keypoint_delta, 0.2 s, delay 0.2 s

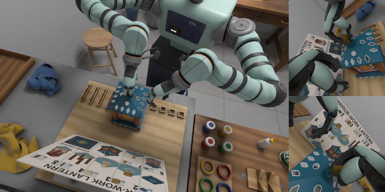R -15 516 316, 0 100 0, -26 0 -96, 10, tips 12 28 104, 18 49 105, 2 53 104. L 87 504 276, 0 100 0, 94 0 34, 35, tips 12 -16 104, 18 -63 106, 3 -63 105. Base. Camera 1543, 6 87 50, 100 -7 0

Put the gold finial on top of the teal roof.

R499509499497500492503500512t506534480i499480490m502484492 L499500499505501502497501499t500500500m500501500 B500500500
